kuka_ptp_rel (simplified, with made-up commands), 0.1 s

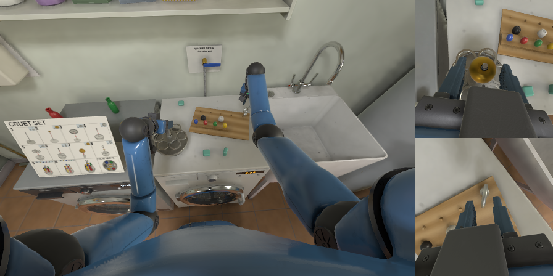R joints 5 52 54 -5 -96 27, 738 -289 113, 16 -10 -98, -53 -85 0, 30. L joints -5 10 133 7 -99 -6, 553 146 205, 69 -18 -70, -25 -97 0, 57. Torso joints 664. Base. Camera 102 -6 729, 56 -5 -83, -8 -100 0

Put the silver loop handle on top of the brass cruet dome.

R: PTP_REL {A1 -0.39, A2 -0.42, A3 -1.06, A4 -1.18, A5 1.94, A6 3.80}
L: PTP_REL {A1 0.17, A2 -0.94, A3 1.56, A4 0.13, A5 -1.56, A6 0.09}
